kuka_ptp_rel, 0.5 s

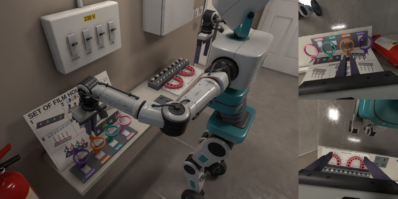R joints 99 57 -77 137 -71 100 -97, 290 -200 222, 0 0 -100, 0 100 0, 128. L joints 67 90 -61 80 91 -83 -10, 414 623 167, 22 0 -98, 0 100 0, 12. Torso joints 382. Base. Camera -111 930 795, 45 -63 -63, -81 -59 2

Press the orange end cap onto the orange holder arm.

L: PTP_REL {A1 -0.43, A2 -0.13, A3 -0.36, A4 -0.66, A5 0.72, A6 0.74, A7 -1.07}
L: GRIP(0.0)
